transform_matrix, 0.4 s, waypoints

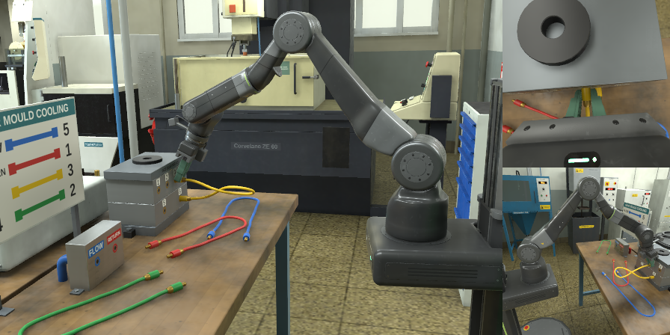R 720 -229 135, 43 -5 -90, -12 -99 -1, 17. Base. Camera 278 1255 527, 14 -96 -23, -99 -14 -3
matrix: 0.893 -0.116 0.435 0.720 -0.107 -0.993 -0.045 -0.229 0.437 -0.006 -0.899 0.135; gripper: 0.017
base: 0.000 0.000 0.000

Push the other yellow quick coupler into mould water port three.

matrix: 0.884 -0.116 0.452 0.722 -0.103 -0.993 -0.054 -0.229 0.455 0.001 -0.890 0.136; gripper: 0.000
